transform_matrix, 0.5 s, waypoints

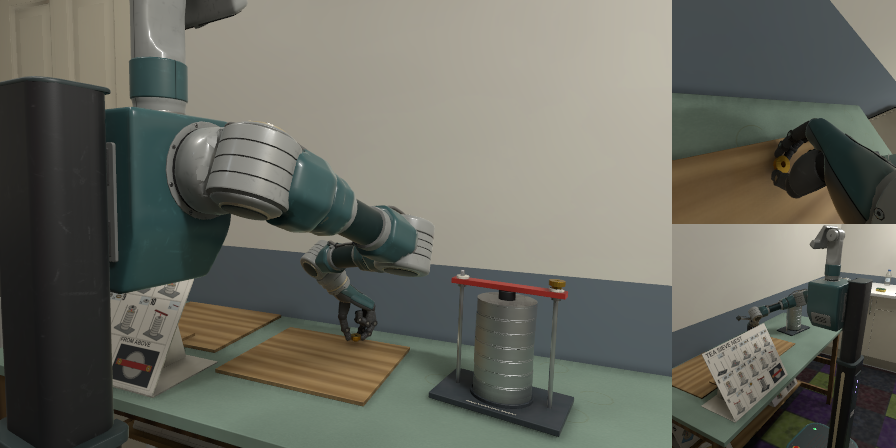R 613 0 34, -1 1 -100, 81 -59 -1, 17, tips 15 29 124, 24 59 125, 7 63 125, -10 41 57, -21 41 52. Base. Camera -368 -553 416, 84 53 -10, 53 -85 2
matrix: 0.592 0.806 -0.005 0.613 0.806 -0.592 0.013 0.000 0.008 -0.012 -1.000 0.034; gripper: 0.017; thumb: 0.015 0.029 0.124; index: 0.024 0.059 0.125; middle: 0.007 0.063 0.125; ring: -0.010 0.041 0.057; little: -0.021 0.041 0.052
base: 0.000 0.000 0.000

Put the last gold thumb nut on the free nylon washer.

matrix: 0.324 0.946 -0.004 0.604 0.946 -0.323 0.013 -0.032 0.011 -0.008 -1.000 0.089; gripper: 0.003; thumb: 0.015 0.038 0.122; index: 0.023 0.055 0.124; middle: 0.006 0.058 0.124; ring: -0.011 0.042 0.056; little: -0.021 0.041 0.051
